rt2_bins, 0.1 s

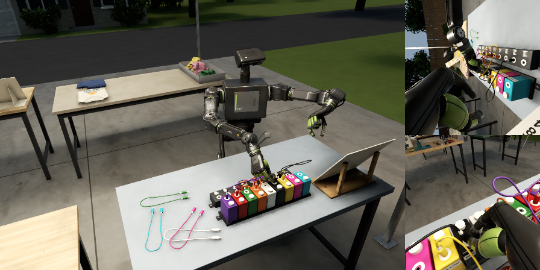R 756 1 118, 28 61 -74, 90 -43 -1, 0, tips 11 46 122, 16 56 125, 6 43 71, -10 41 64, -21 39 57. L 632 243 276, 71 -9 -70, 13 99 0, 13, tips 15 -27 124, 15 -67 125, 6 -44 74, -10 -40 66, -22 -39 60. Base. Camera 1755 -349 935, -87 3 -49, 5 100 -4

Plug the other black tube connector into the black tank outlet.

0 128 128 131 128 128 128 248 128 122 128 127 132 128 128 128 129 128 128 129 128 128 129 128 128 128 128 128 128 220 128 128 128 128 128 128 128 128 128 128 128 128 128 128 128 128 128 128
